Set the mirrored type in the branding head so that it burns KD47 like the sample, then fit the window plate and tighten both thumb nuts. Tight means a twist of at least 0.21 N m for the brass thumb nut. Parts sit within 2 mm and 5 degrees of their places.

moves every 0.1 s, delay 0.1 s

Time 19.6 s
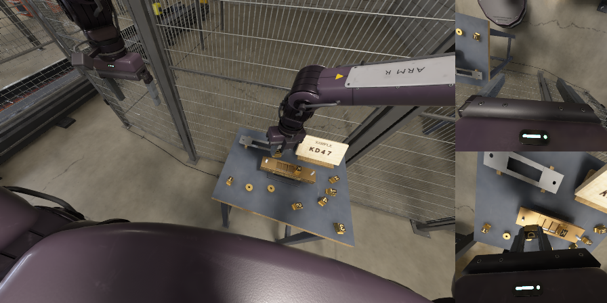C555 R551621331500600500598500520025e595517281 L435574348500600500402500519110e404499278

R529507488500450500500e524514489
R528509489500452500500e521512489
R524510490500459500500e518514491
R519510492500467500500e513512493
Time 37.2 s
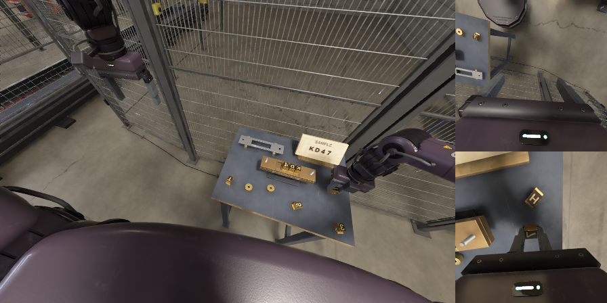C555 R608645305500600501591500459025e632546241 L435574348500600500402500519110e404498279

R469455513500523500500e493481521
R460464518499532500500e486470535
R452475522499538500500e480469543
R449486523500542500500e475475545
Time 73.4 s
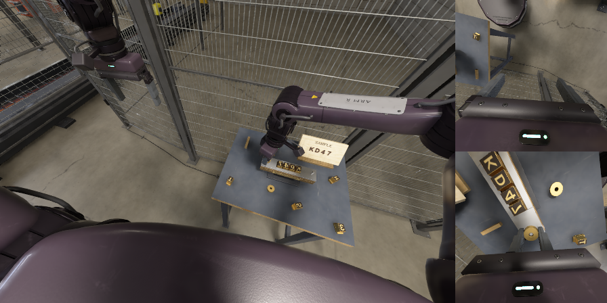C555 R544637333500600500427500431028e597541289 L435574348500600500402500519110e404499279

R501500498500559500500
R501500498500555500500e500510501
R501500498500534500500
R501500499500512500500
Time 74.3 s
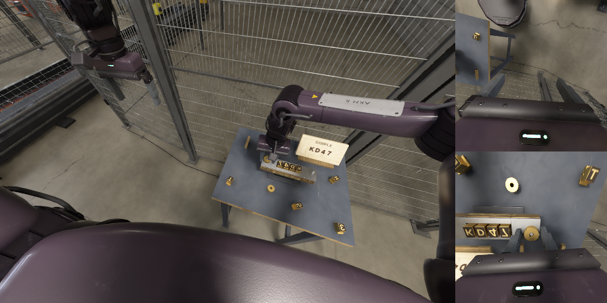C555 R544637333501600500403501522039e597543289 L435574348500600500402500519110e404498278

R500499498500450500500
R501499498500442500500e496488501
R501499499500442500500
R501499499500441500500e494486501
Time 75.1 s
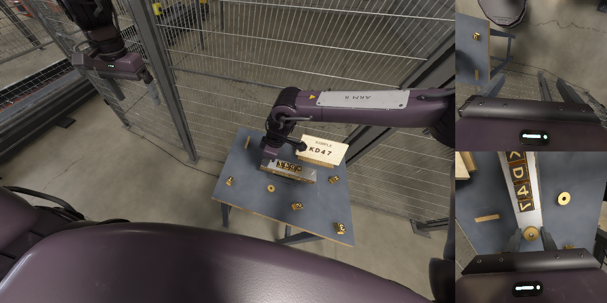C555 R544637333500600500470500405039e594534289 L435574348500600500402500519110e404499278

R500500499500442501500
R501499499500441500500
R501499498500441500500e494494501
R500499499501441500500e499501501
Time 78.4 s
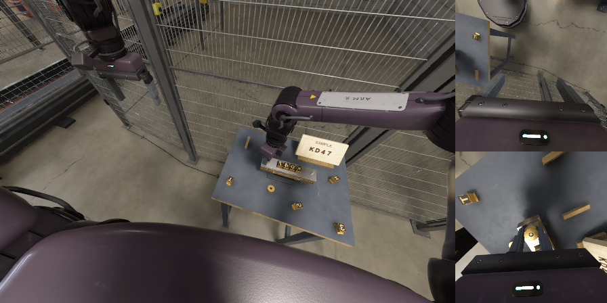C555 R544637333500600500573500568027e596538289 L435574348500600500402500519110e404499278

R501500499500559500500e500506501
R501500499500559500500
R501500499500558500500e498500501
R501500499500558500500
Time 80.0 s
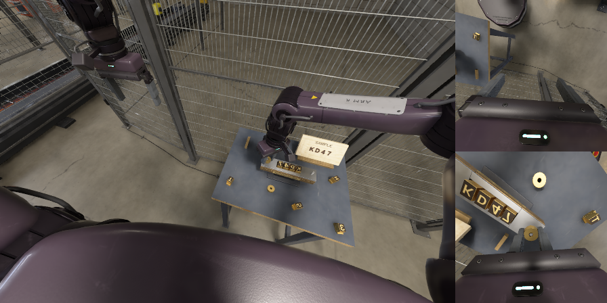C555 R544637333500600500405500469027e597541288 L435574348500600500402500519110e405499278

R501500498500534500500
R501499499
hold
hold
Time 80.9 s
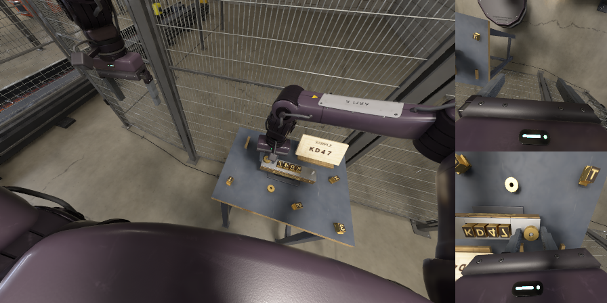C555 R544637333500600500402500522039e598544289 L435574348500600500402500519110e404499278

R501500498500496500500
R501499498500476500500
R501499499500454500500e495490502
R500499499500444500500
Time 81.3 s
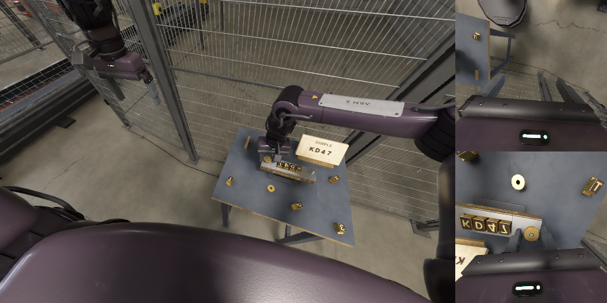C555 R544637333501600500400501496039e597544288 L435574348500600500402500519110e404499278

R500499499500443500500e493486502
R501500499500443500500
R501499499500443500500
R501499498500443500500e493486501
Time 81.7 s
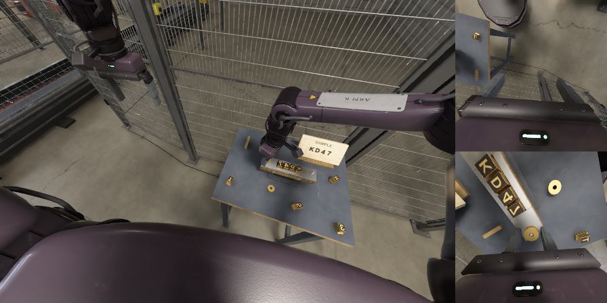C555 R544637333500600500438500421039e596538289 L435574348500600500402500519110e404499278

R501499499500443500500
R501499499500442500500e491485501
R500499499500443501500
R500499498500443501500
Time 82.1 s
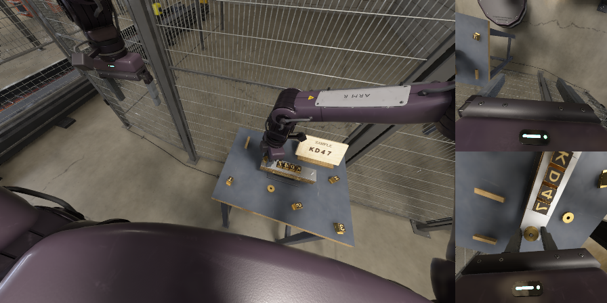C555 R544637333500600500521500402039e592531289 L435574348500600500402500519110e404499278

R501500498500442500500e494494501
R501500499501443500500e498501501
R501499499500443500500
R501499498500443500500e498500501
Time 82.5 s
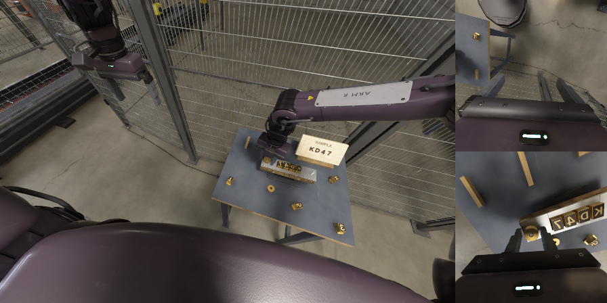C555 R544637333500600500588500453039e591528289 L435574348500600500402500519110e404499278

R500499499500443500500e502505501
R501500499500443500500
R501500499500443500500e499501501
R501499498500443500500e501504501
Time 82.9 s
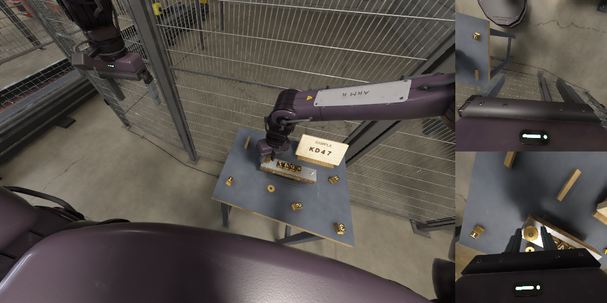C555 R544637333500600500593500538039e590527289 L435574348500600500402500519110e404499278

R501500498500443500500e499502501
R501499499500442501500e498501501
R501499499500442501461e497499501
R501499499500443500500e498500501
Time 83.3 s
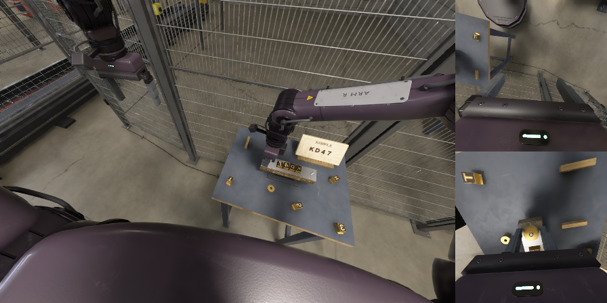C555 R544637333500600499530501595039e590528289 L435574348500600500402500519110e404499278

R500499498500447500500e498502502
R501500499500467500500
R501500499
R501500498500498500500
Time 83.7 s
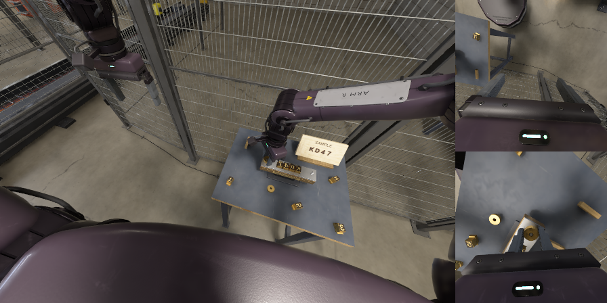C555 R544638333500600500469501595030e590528289 L435574348500600500402500519110e404499279

hold
hold
hold
R501500498500523500500
R501500498500546500500
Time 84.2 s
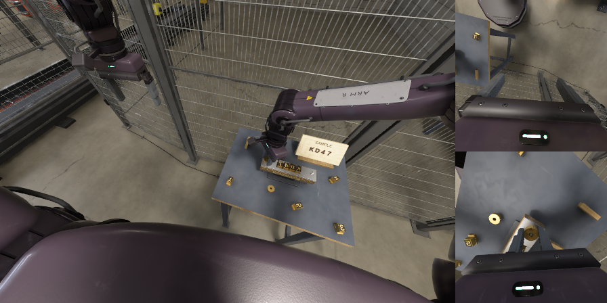C555 R544637333500600500468500595029e590527289 L435574348500600500402500519110e404499278

R501500499500553500500
R501500499500553500500
R501500499500553500500
R501500499500554500500
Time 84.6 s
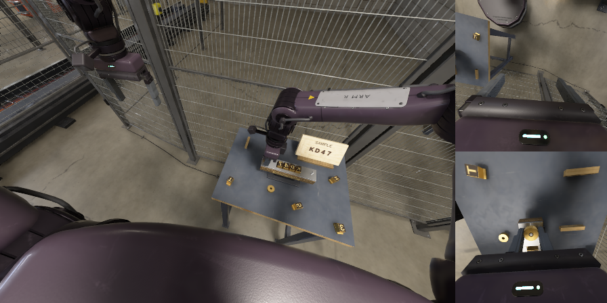C555 R544638333500600499541500591029e594533289 L435574348500600500402500519110e404499278

R501500499500554500500
R501500499500553500500
R501500499500553500500e503511500
R501500499500553500500e499504501
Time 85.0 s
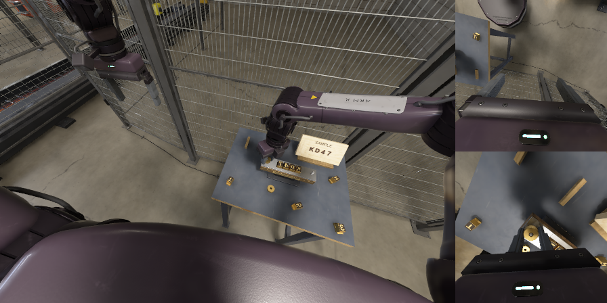C555 R544638333500600500594500533029e597540289 L435574348500600500402500519110e404499279

R501500499500554500500e498500501
R501500499500553500500e498500501
R501500499500553500500e499502501
R501500499500553500500e499503501
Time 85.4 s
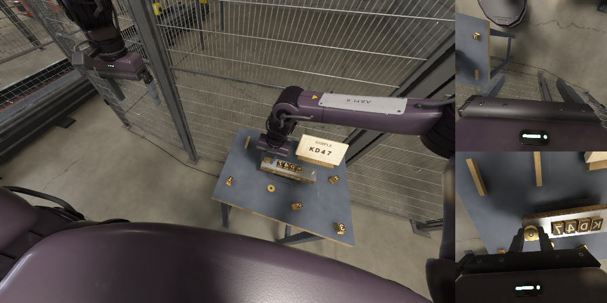C555 R544637333499600500589500454029e597540289 L435574348500600500402500519110e405499279

R501500499500554500500e498499501
R501500499500552500500
R501500499500542500500e497501502
R501500499500530500500e496497502
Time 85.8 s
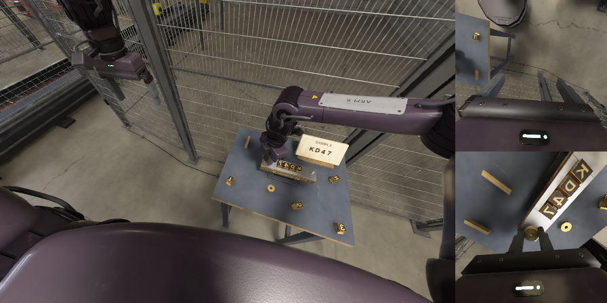C555 R544637333500600500529500404029e597541289 L435574348500600500402500519110e405498279

R501500499500519500500
R501500499500512500500
R501500499500498500500
hold
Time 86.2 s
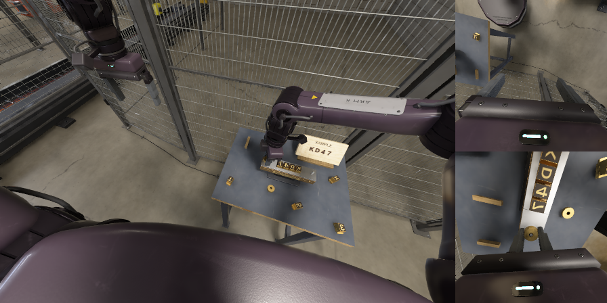C555 R544637333500600500497500400027e597541289 L435574348500600500402500519110e404499279

hold
R501500499500498500500
hold
R501499499500500500500
R501499499500507500500
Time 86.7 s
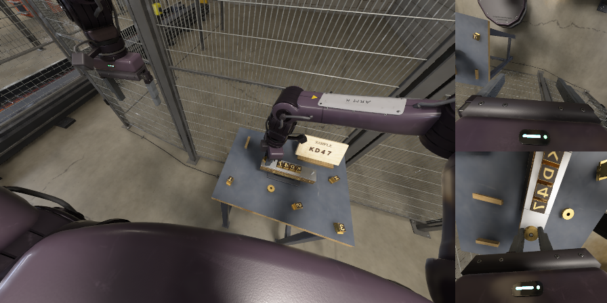C555 R544637333500600500501500400027e597541289 L435574348500600500402500519110e405499279

R501499499500513500500
R501499499500511500500
hold
hold
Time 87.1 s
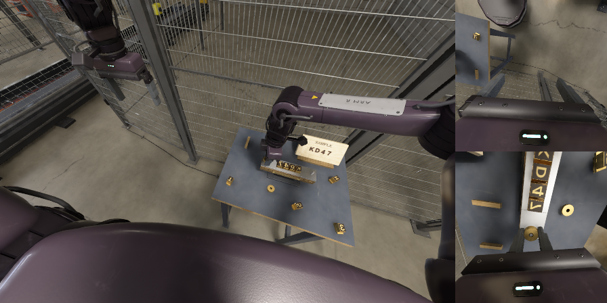C555 R544637333500600500490500400027e597541289 L435574348500600500402500519110e404499278

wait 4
R501499499501501500517
hold
hold
R501499498500501500500
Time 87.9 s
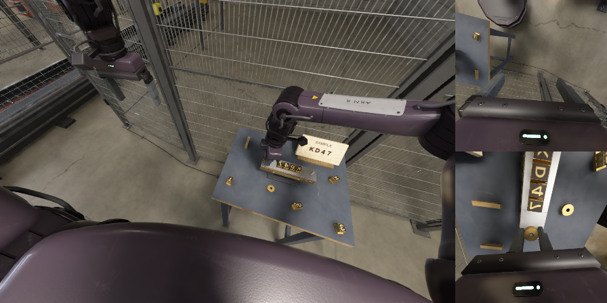C555 R544637333500600500489500401034e597542288 L435574348500600500402500519110e404499278

R501498498
R501494499e497494501
R500489499e497487500
R500486498e497484499
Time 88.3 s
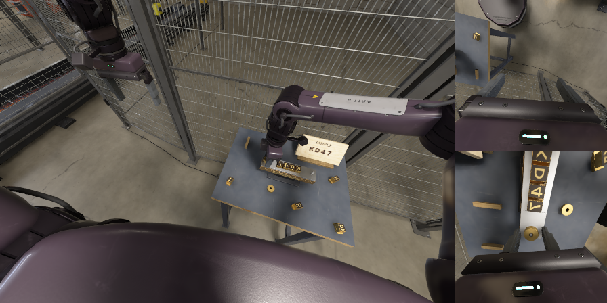C555 R544636333500600500488500401044e597540288 L435574348500600500402500519110e404499278

R501486498500499500500e498489499
R501487497500495500500e500491498
R502490493500490500500
R502493488500481500500
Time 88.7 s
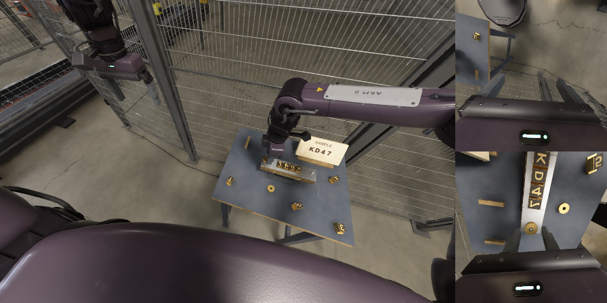C555 R544631333500600500492500400044e597535287 L435574348500600500402500519110e404499278

R503496484500472500500
R504499480500463500500
R504501476500455500500e508490492
R504505474500452500500e508495493
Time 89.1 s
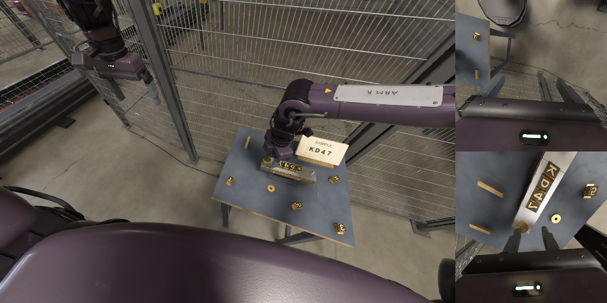C555 R545629326500600500533500405044e600531285 L435574348500600500402500519110e404499278

R504509474500451500500
R505516474500451500500
R504519476500454501500
R503522479500461500500
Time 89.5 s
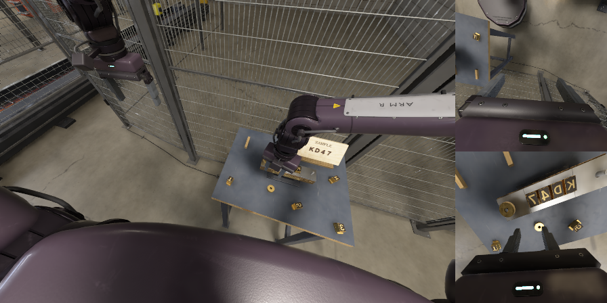C555 R547633315500600500588500453044e604530282 L435574348500600500402500519110e404499279

R503523483500469500500
R502523488500479500500e498506504
R502520493500488500500
R501514497500494500500
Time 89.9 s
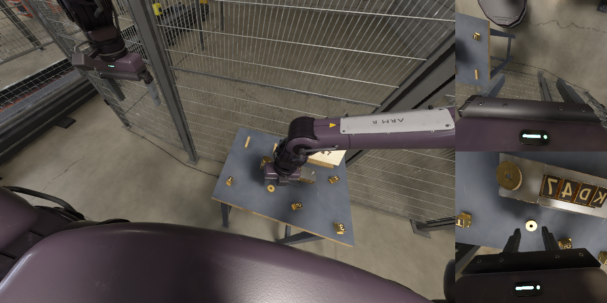C555 R548643308500600500600500499044e604533282 L435574348500600500402500519110e404499279

R500509498e501512502
hold
R501501499
hold
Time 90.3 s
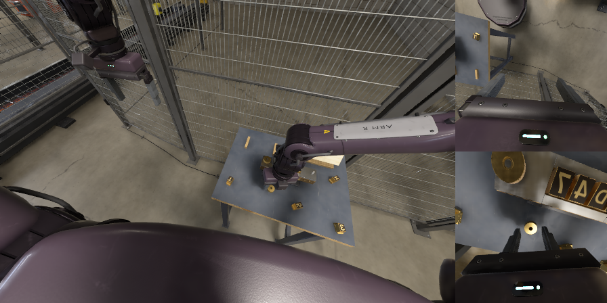C555 R548648307500600500600500504044e604536283 L435574348500600500402500519110e404499279

hold
R500499499
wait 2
R500500499
R500504499
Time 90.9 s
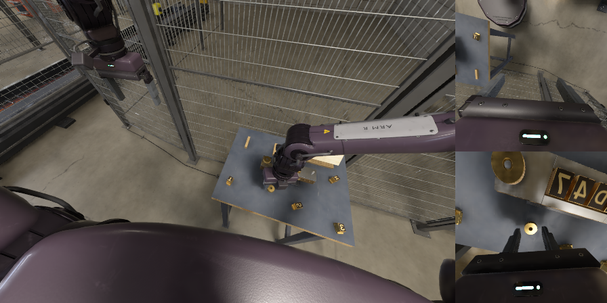C555 R548648308500600500600500504044e604536283 L435574348500600500402500519110e404499279

R500508499
R500511499
R500512499500500500460e499514503
R501509498500500500460
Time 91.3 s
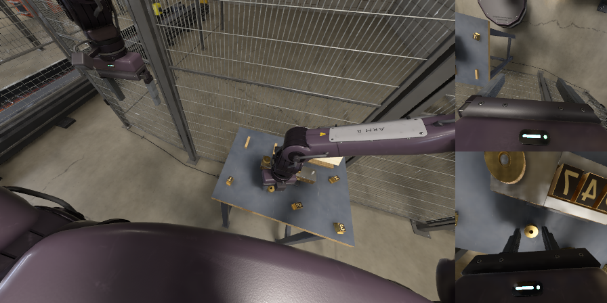C555 R548651308500600500600500504044e603538284 L435574348500600500402500519110e404499279

R501505499500500500460
hold
hold
R500499498501500500467
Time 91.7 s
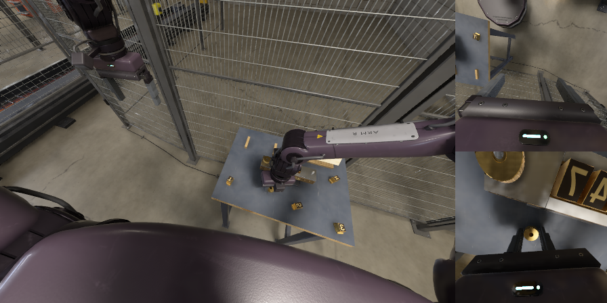C555 R548654308500600499600500504028e603541285 L435574348500600500402500519110e404499279

hold
R501499499
hold
hold
hold
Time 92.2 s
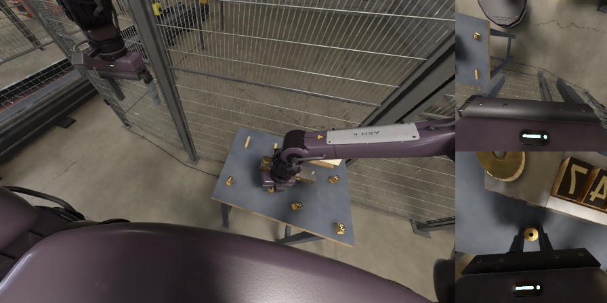C555 R548654308500600500600500504027e603541284 L435574348500600500402500519110e404499279

hold
R500493499
R501485499
R504476500500496501500
R508470500499490501500
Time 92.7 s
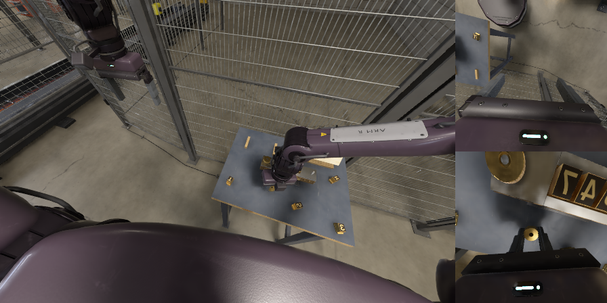C555 R548650308500600500600500505027e604539284 L435574348500600500402500519110e404498278

R515467502499481500500
R523467505500471500500
R531472507500461500500e513476479
R536478508500453500500e511479479
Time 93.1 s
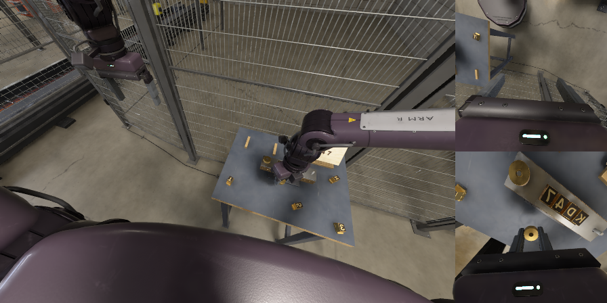C555 R556636310499600500592501540027e610530277 L435574348500600500402500519110e404499279

R539485509500449500500e509484481
R540489509500448500500e507486483
R539492509500449500500e507491486
R537494509500452499500e510503488
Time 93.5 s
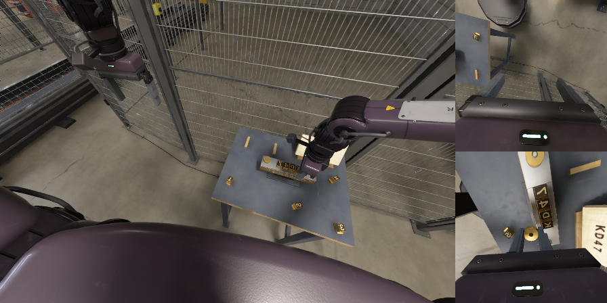C555 R572630314500600499539501592027e614522267 L435574348500600500402500519110e404499279

R531497507500458499500e513514490
R526500505500465500500e512519493
R518501504500475500500e510517495
R511503502500485500500e505513499
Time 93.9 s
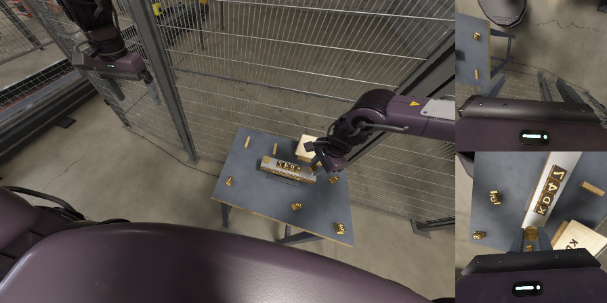C555 R585629318500600499481501598027e620526261 L435574348500600500402500519110e404499279

R505504500500493499500e501507502
R501505499
hold
hold
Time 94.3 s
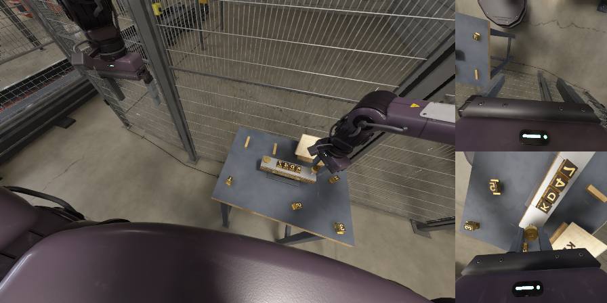C555 R587631318501600499471501596027e622530261 L435574348500600500402500519110e404499279

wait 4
R500500499
R499500499
hold
hold
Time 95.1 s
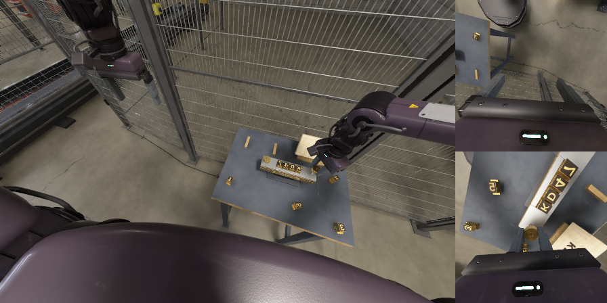C555 R587631318501600499472501596027e621530261 L435574348500600500402500519110e404499279

hold
R500500498
R500501498
R500502499
R500503499
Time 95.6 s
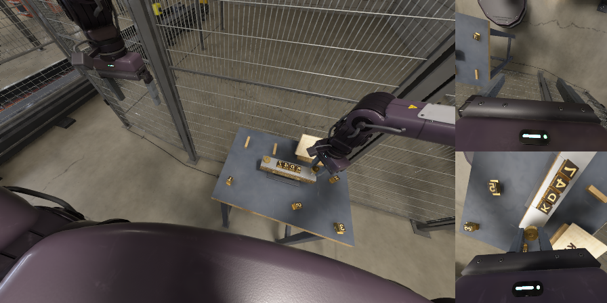C555 R587632318501600499472501596027e621530261 L435574348500600500402500519110e404499279

R500504499
R500504499
R500503499
R500503498
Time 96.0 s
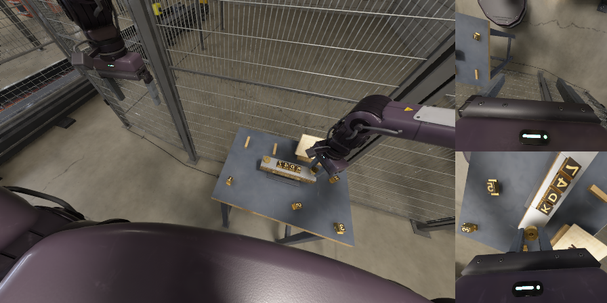C555 R587634318501600499472501596027e621531262 L435574348500600500402500519110e404499279

R500504498
R500504499
R500503499
hold
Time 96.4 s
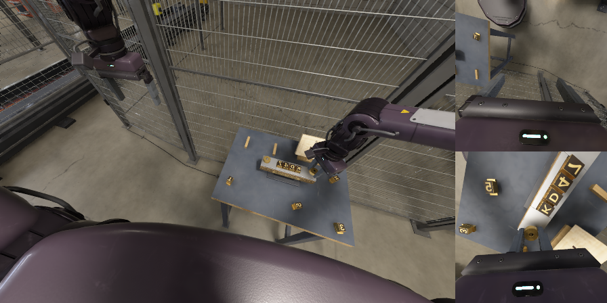C555 R587636318501600499472501596027e621532262 L435574348500600500402500519110e404499279

hold
R500500499500524500500
R500500499500548500500
R500500498501557500500
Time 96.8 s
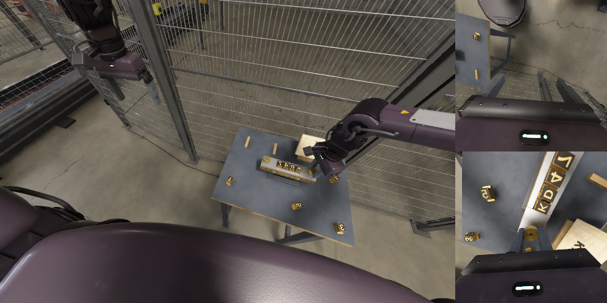C555 R587636318501600499496501600027e622533262 L435574348500600500402500519110e404499279

R500500498501557500500e502506499
R499500498500557500500
R499500498500557500500
R499500498500558500500
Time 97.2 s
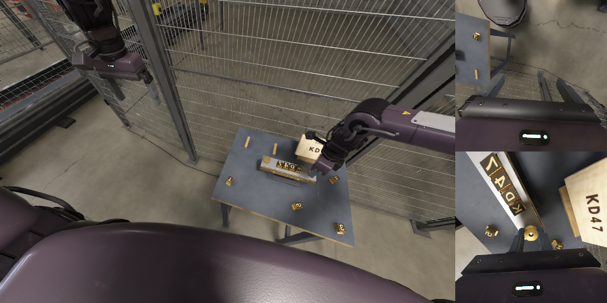C555 R587636318500600499574501567027e623536261 L435574348500600500402500519110e404499278

R499500498500558500500
R499500498500557500500e501505500
R499500498500557500500
R499500498500557500500
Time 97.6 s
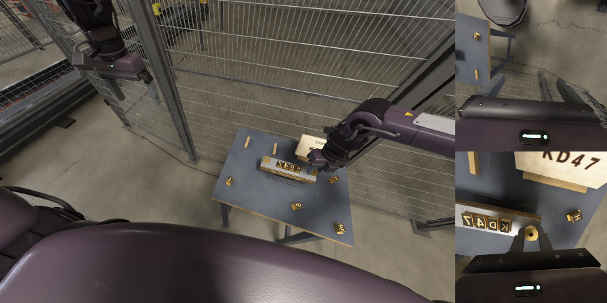C555 R587636318499600500599501486027e624540260 L435574348500600500402500519110e404499278

R499500498500557500500
R499500498500558500500e500506501
R499500499500558500500e498499503
R499500499500557500500e498497503
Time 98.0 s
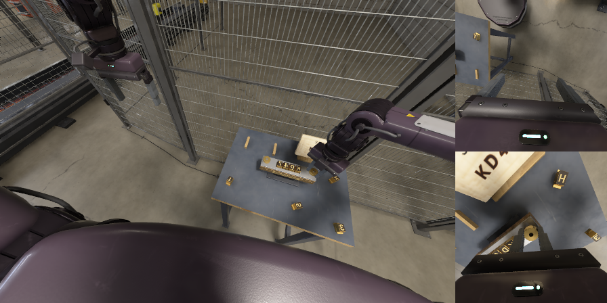C555 R587636318499600500552501415027e625543259 L435574348500600500402500519110e404499279

R499500499500557500500
R499500499500557500500
R499500499500557500500e498499504
R499500499500558500500e497495505
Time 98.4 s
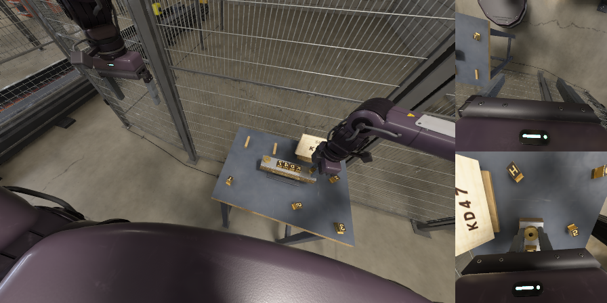C555 R587636318500600501468501405027e625543259 L435573348500600500402500519110e404498279

R499500499500558500500
R499500499500557500500e497499505
R499500499500557500500e497496505
R499500499500557500500
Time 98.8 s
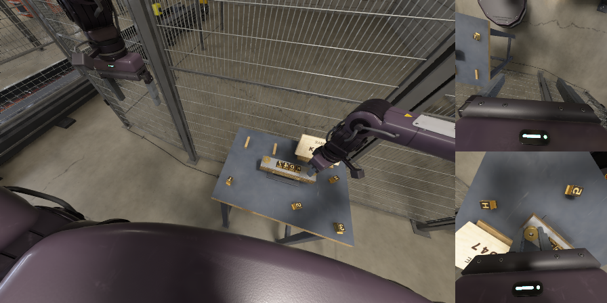C555 R587636318501600501407501463027e625543260 L435574348500600500402500519110e404499279

R499501499500558500512
R499501499500558500500e499505503
R500501499500554500500
R500501499500533500500
